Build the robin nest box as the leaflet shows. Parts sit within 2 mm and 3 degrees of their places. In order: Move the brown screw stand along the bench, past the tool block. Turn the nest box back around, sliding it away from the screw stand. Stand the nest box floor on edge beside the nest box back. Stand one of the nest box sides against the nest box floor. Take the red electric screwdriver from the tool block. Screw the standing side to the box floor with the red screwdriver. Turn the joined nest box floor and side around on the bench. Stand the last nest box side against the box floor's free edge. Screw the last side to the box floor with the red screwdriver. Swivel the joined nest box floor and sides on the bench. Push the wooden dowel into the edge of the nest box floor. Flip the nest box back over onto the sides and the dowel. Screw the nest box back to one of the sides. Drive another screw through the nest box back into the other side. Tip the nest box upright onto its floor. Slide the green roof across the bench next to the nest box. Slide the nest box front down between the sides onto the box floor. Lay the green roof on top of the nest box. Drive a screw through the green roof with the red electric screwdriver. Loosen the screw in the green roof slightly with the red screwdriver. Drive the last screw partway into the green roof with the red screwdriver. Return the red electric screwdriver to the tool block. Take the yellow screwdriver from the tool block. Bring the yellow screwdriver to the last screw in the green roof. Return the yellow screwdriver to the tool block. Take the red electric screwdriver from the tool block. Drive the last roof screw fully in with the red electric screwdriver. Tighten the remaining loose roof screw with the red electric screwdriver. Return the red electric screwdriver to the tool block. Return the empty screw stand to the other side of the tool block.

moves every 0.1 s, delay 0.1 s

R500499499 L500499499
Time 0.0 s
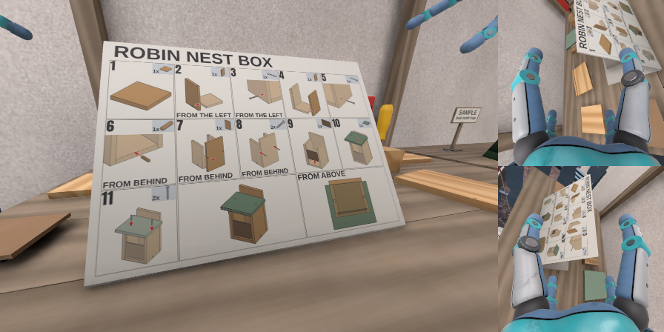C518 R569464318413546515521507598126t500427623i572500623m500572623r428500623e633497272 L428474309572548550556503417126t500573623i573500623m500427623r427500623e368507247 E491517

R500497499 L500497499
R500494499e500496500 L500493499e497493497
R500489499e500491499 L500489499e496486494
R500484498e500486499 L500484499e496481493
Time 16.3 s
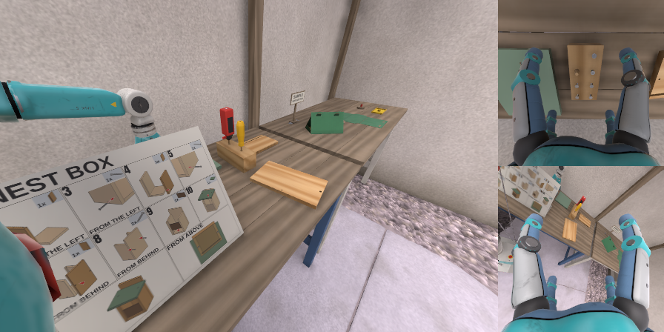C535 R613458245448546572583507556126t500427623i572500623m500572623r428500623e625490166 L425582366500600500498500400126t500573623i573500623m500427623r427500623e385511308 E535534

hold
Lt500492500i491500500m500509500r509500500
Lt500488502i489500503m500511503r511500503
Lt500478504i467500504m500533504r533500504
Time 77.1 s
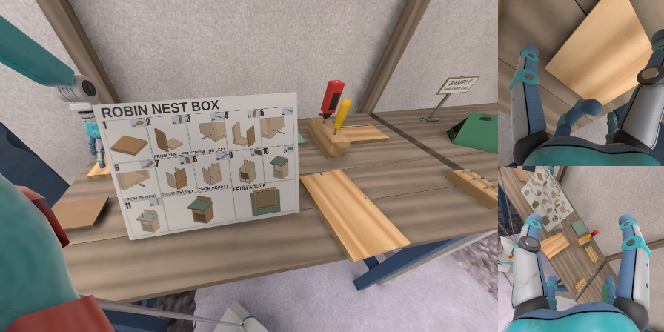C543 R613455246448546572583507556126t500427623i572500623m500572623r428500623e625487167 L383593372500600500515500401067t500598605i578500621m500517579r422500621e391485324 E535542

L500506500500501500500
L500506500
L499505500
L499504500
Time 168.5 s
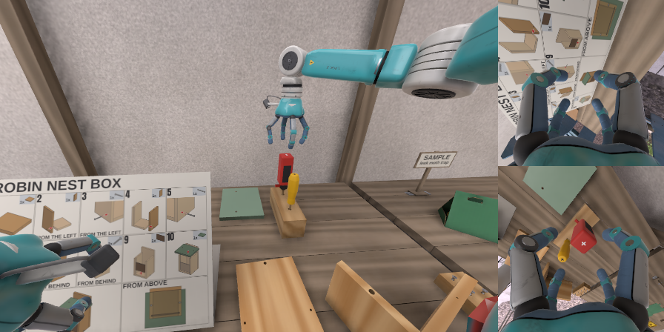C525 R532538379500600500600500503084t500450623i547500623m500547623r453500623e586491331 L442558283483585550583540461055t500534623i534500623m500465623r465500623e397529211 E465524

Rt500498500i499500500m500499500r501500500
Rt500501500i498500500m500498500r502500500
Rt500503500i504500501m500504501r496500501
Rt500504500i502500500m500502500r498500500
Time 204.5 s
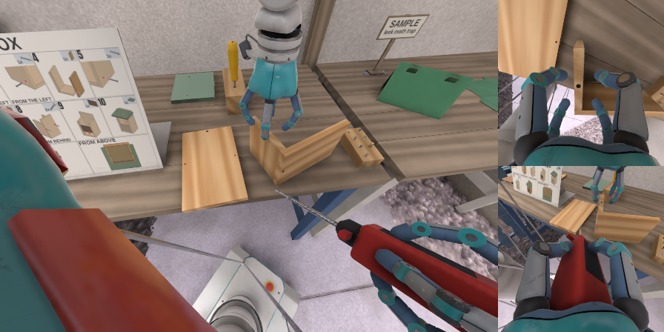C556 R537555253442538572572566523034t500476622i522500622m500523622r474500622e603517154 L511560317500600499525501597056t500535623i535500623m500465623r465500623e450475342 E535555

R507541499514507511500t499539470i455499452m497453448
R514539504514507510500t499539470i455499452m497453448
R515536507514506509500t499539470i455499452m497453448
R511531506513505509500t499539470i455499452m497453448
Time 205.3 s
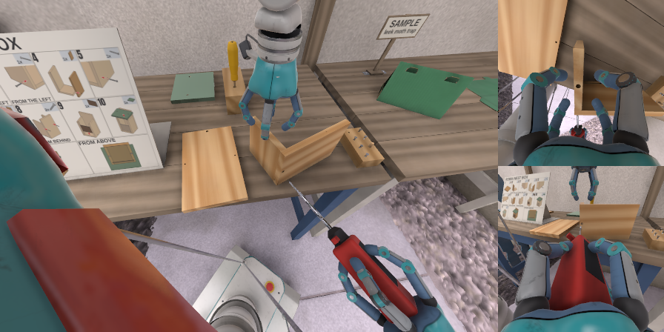C556 R544580256449499586560571537034t500476622i522500622m500523622r474500622e601525174 L511560317499600499525501597056t500535623i535500623m500465623r465500623e450475342 E535555

Rt499539470i455499452m497453448
Rt499539470i455499452m497453448
Rt499539470i455499452m497453448
Rt499539470i455499452m496453448 L499500499
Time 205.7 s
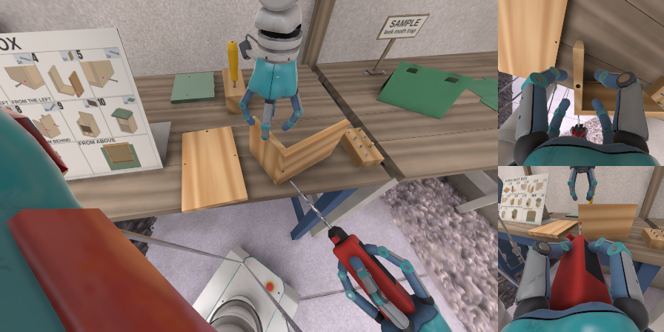C556 R544581256449499586560571537034t500476622i522500622m500523622r474500622e601525174 L511560317500600499525501597056t500535623i535500623m500465623r465500623e450475342 E535555

Rt499539470i455499452m496453448 L499502498
Rt499539470i455499452m496453448 L499506497500501500500
Rt499539470i455499452m496453448 L498510497
Rt499539470i455499452m496453448 L498514497501501500500
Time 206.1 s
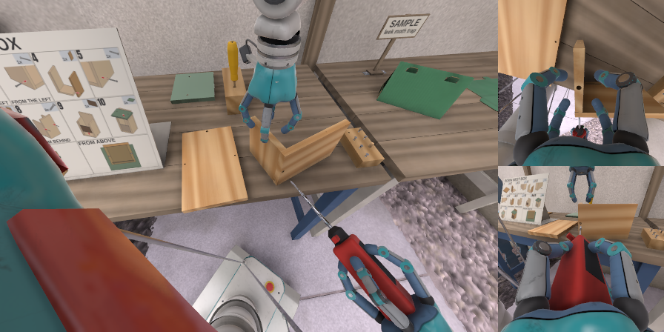C556 R544581256449499586560571537034t500476622i522500622m500523622r474500622e601525174 L511562316500600499525501597056t500535623i535500623m500465623r465500623e450476341 E535555

Rt499539470i455499452m496453448 L498519498
Rt499539470i455499452m496453448 L498522498500501499500
Rt499539470i455499452m496453448r552499446 L499522498500501499500
Rt499539470i455499452m496453448 L499520499
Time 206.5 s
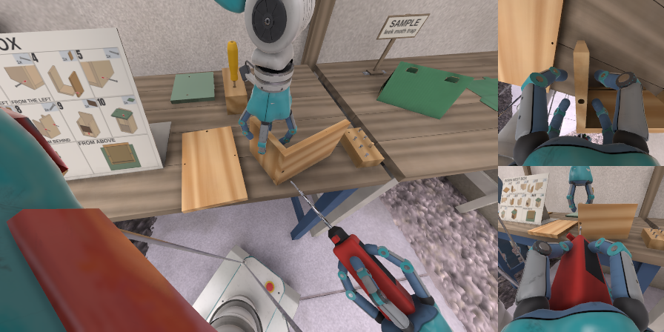C556 R544581256449499586560571537034t500476622i522500622m500523622r474500622e601525174 L510572315500600500527500596056t500535623i535500623m500465623r465500623e451483340 E535555

Rt499539470i455499452m496453448 L500517499
Rt499539470i455499452m496453448 L500514499
Rt499539470i455499452m496453448 L500509500
Rt499539470i455499452m496453448 L499505499
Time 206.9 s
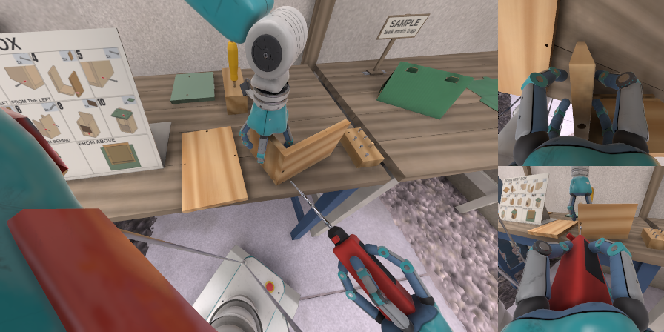C556 R544581256449499586560571537034t500476622i522500622m500523622r474500622e601525174 L510579315500600500527500596056t500535623i535500623m500465623r465500623e452487338 E535555

Rt499539470i455499452m496453448
Rt499539470i455499452m496453448
Rt499539470i455499452m496453448 L500499500
Rt499539470i455499452m496453448
Rt499539470i455499452m496453448 Lt500495500i495500500m500505500r505500500
Rt499539470i455499452m496453448
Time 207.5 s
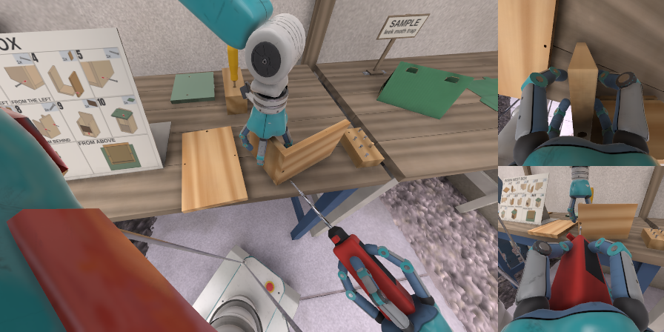C556 R544581256449499586560571537034t500476622i522500622m500523622r474500622e601525174 L510579315500600500527500596056t500535623i535500623m500465623r466500623e452488338 E535555

Rt499539470m496453448 Lt500495500i495500500m500505500r505500500
Rt499539470m496453448 Lt500495500i495500500m500506500r505500500
Rt499539470m496453448 Lt500495500i495500500m500505500r505500500
Rt499539470m496453448 Lt500495500i495500500m500506500r505500500
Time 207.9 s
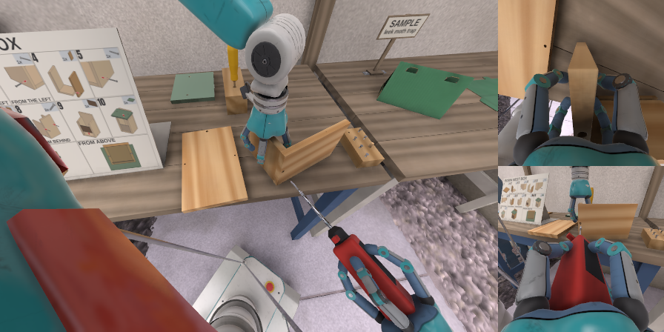C556 R544581256449499586560571537034t500476622i522500622m500523622r474500622e601525174 L510579315500600500527500596042t500528623i529500623m500472623r472500623e452488338 E535555

Rt499539470m496453448 Lt500495500i495500500m500506500r505500500
Rt499539470i456499452m496453448 Lt500495500i495500500m500506500r505500500
Rt499539470i456499452m496453448 Lt500495500i495500500m500506500r506500500
Rt499539470m496453448 Lt500495500i495500500m500506500r506500500
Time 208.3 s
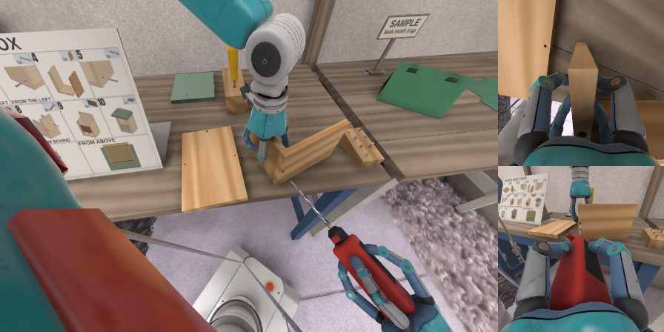C556 R544581256449499586560571537034t500476622i522500622m500523622r474500622e601525174 L510579315500600500527500596030t500522623i523500623m500478623r477500623e452488338 E535555

Rt499539470i456499453m496453448 Lt500495500i495500500m500506500r506500500
Rt499539470i456499453m496453448 Lt500495500i495500500m500506500r506500500
Rt499539470i456499453m496453448 Lt500500499i497500500m500501500r501500500
Rt499539470i456499453m496453448 Lt500487493i482500490m500520489r519500489
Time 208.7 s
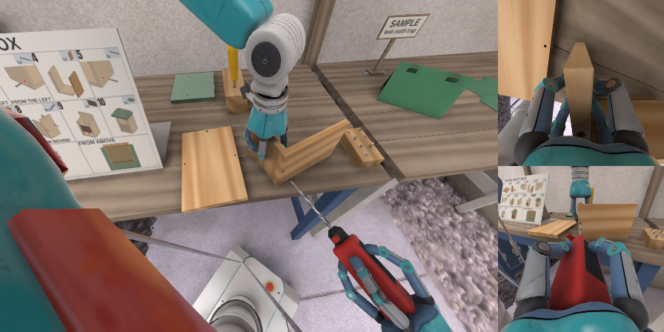C556 R544581256449499586560571537034t500476622i522500622m500523622r474500622e601525174 L510579315500600500527500596022t500518624i519500624m500482624r482500624e452488338 E535555

Rt499539470i456499453m496453448 Lt500472480i462500470m500539467r538500468
Rt499539470i456499453m496453448 Lt500463466i455500447m500546443r546500445
Rt499539470i456499453m496453448 Lt500463465i456500446m500546442r545500444
Rt499539470i456499453m496453448 Lt500465466
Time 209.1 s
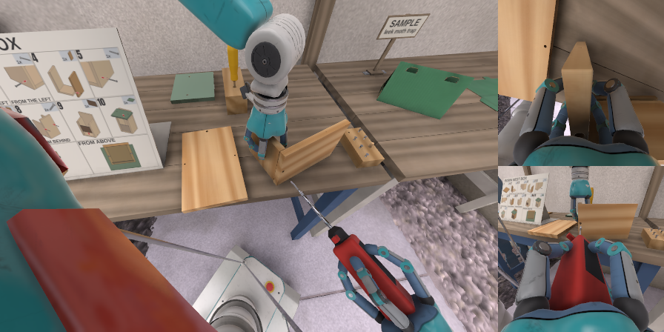C556 R544581256449499586560571537034t500476622i522500622m500523622r474500622e601525174 L510580315500600500527500596016t500514621i516500622m500484623r484500622e452488338 E535555

Rt499539470i456499453m496453448 Lt500465468
Rt499539471i456499453m496453448 Lr545500445
Rt499539471i456499453m496453448
Rt499539470i456499453m496453448
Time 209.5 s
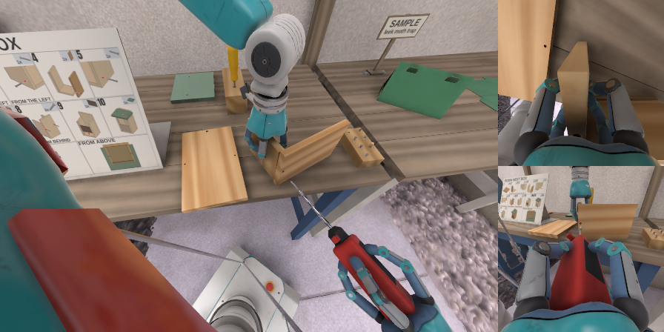C556 R544581256449499586560571537034t500476622i522500622m500523622r474500622e601525174 L510580315500600500527500596016t500514621i516500622m500484623r484500622e452488338 E535555

Rt499539470i456499453m496453448 L500498499500500501500
Rt499539470i456499453m496453448 L500498499499500502500
Rt499539470i456499453m496453448 L500498499499500502500
Rt499539470i456499453m496453448 L501498499499500502500
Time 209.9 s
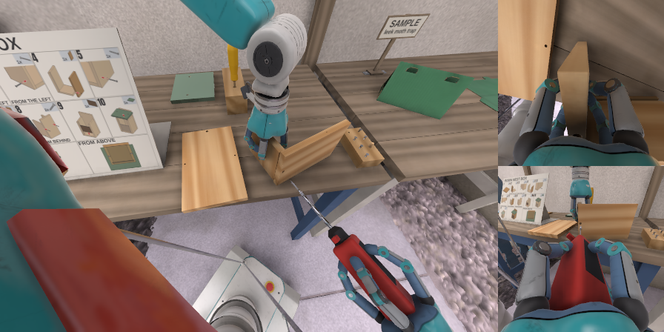C556 R544581256449499586560571537034t500476622i522500622m500523622r474500622e601525174 L510579315498600499527501596016t500514621i516500622m500484623r484500622e453488338 E535555

Rt499539470i456499453m496453448 L501498499499500502500
Rt499539470i456499453m496453448 L500498499499500501500
Rt499539470i456499453m496453448
Rt499539470i456499453m496453448
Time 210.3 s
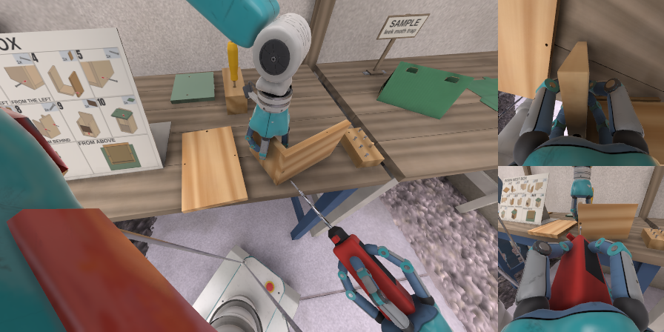C556 R544581256449499586560571537034t500476622i522500622m500523622r474500622e601525174 L510579315496600498527503596016t500514621i516500622m500484623r484500622e454488338 E535555

Rt499539470i456499453m496453448r552499445
Rt499539470i456499453m496453448
R499498500t499539470i456499453m496453448
R498498501t499539470i456499453m496453448
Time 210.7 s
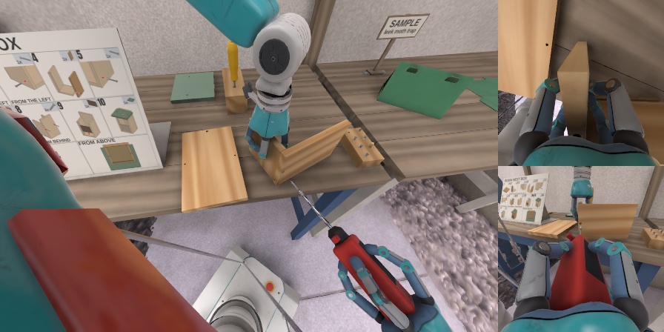C556 R544581256449499586560571537034t500476622i522500622m500523622r474500622e601525174 L510579315496600498527503596016t500514621i516500622m500484623r484500622e454488338 E535555

R497497503t499539470i456499453m496453448 Lt500466469m500545441
R496497505t499539470i456499453m496453448
R495497506t499539470i456499453m496453448
R496498506500499500500t499539470i456499453m496453448
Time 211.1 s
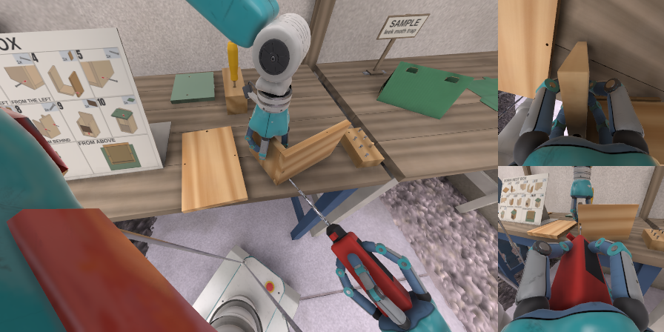C556 R543580258449499586560571537034t500476622i522500622m500523622r474500622e600526175 L510579315496600498527503596016t500514621i516500622m500484623r484500622e454488338 E535555

R496498506t499539470i456499453m496453448
R497498504t499539470i456499453m496453448
Rt499539470i456499453m496453448
R499498500t499539470i456499453m496453448
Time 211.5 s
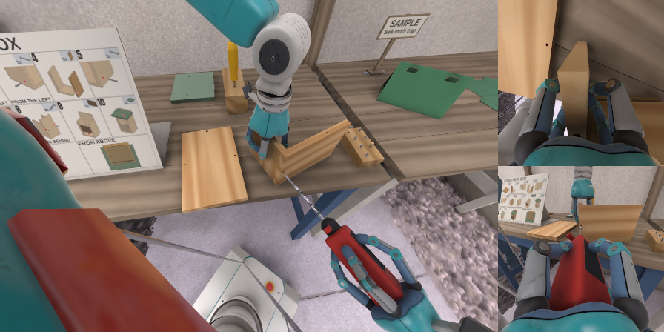C556 R542580260449499586560571537034t500476622i522500622m500523622r474500622e600526177 L510579315496600498527503596016t500514621i516500622m500484623r484500622e454488338 E535555

Rt499539470i456499453m496453448
Rt499539470i456499453m496453448
Rt499539470i456499453m496453448
Rt499539470i456499453m496453448
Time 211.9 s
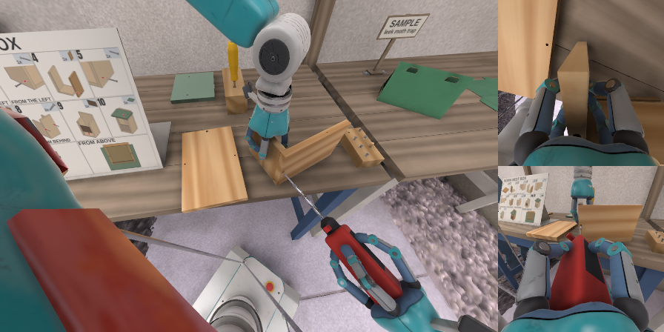C556 R542580260449499586560571537034t500476622i522500622m500523622r474500622e600526177 L510579315496600498527503596016t500514621i516500622m500484623r484500622e454488338 E535555

R499497500499500499500t499539471i456499454m496453448 Lt500466471i456499446r545499445
R498497501t499539471i456499454m496453448
R498497502t499539471i456499454m496453448
R497498503t499539471i456499454m496453448
